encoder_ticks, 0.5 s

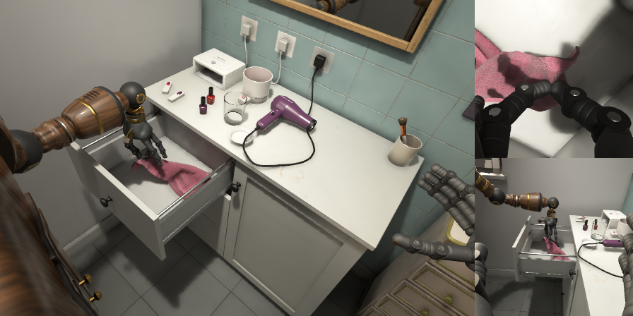R joints 44 22 66 114 -107 14, 610 -203 1124, -16 99 1, 98 15 14, 126, tips 0 -75 145, 23 74 147, 0 74 147, -23 74 147. L joints 14 41 72 44 -96 -64, 473 541 731, -9 -9 -99, -61 79 -2, 0, tips 0 6 144, 23 -78 145, 0 -9 147, -23 -78 145. Torso joints 734. Camera 175 -181 1503, 52 47 -72, 73 -68 9
2544,2298,2803,3348,833,2212,126,0,-75,145,23,74,147,0,74,147,-23,74,147,2202,2515,2863,2547,959,1320,0,0,6,144,23,-78,145,0,-9,147,-23,-78,145,734

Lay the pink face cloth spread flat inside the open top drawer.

2543,2299,2804,3349,834,2213,126,0,-75,145,23,74,147,0,74,147,-23,74,147,2152,2540,2778,2527,990,1348,0,0,-25,123,23,-79,145,0,38,109,-23,-79,145,734
